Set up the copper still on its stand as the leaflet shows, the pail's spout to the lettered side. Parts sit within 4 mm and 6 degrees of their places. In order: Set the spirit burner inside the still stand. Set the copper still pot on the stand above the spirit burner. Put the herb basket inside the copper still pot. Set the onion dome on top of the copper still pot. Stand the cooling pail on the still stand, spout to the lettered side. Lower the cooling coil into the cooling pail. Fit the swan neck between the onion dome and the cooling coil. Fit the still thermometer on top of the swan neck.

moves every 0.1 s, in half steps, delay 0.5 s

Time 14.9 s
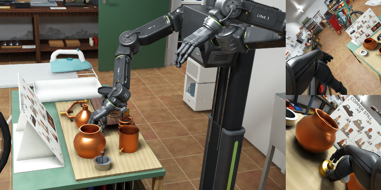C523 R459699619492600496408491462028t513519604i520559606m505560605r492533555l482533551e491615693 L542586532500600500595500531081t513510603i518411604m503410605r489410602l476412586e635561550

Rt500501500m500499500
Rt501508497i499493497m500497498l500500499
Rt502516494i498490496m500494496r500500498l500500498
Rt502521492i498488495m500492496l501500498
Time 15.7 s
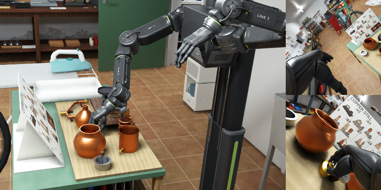C523 R459699619492600496408491462011t513526604i520549606m505550605r492533555l482533550e491615693 L542586531500600500595500531081t513510603i518411604m503410605r489410602l476412586e635561550

R546478490r500500498l500500498e498490494
R540464492t503515495i497490496r500500498e492480496
R526442501500496500500t503518494i497489496m500494498r500500498l500500498e482462509
R512418510500490500500t503519493i497487495m500493497r500501498e473444527
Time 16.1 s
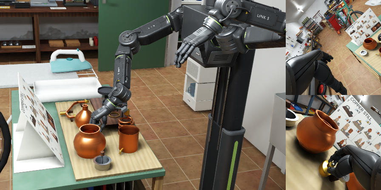C523 R460698619492600496408491462010t512527604i521549606m505549604r492533552l483533547e491615693 L542586532500600500595500531081t513510603i518411604m503410605r489410602l476412586e635561551

R509404532500482500500l500501498
R508400562500472500500
R514412592500468498500r500501499
R518430615502466498500e485432631
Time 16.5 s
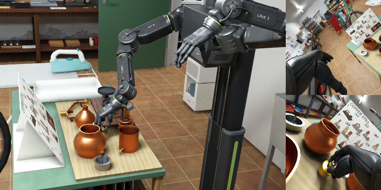C523 R466694617492600496408491462010t513527604i520549606m504549604r492533550l482533545e490613693 L542586531500600500595500531081t513510603i518411604m503410605r489410602l476412586e635561551

R521452629502468498500e499442640
R521468637500468500500e514450644
R521482641500470498500r499501499l500501499e528460643
R522490643500470498500
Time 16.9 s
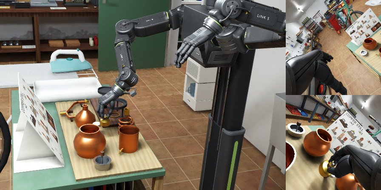C523 R468679622492600495413490452009t513527604i520549606m504549604r492534548l482534543e485603701 L542586531500600500595500531081t513510603i518411604m503410605r489410602l476412586e635561551

R523498639500472498500e558482644
R523504631500472498500e567492633
R518512607500476500500e564504608
R513524576500482500500e549514572
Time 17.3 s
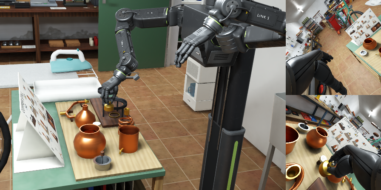C523 R471671643492600494423490437009t513527604i520549606m504549604r492535547l482534543e484594723 L542586532500600500595500531081t513510603i518411604m503410605r489410602l476412586e635561551

R508538546500488500500e529526535
R503552522
R502560510
R502566504
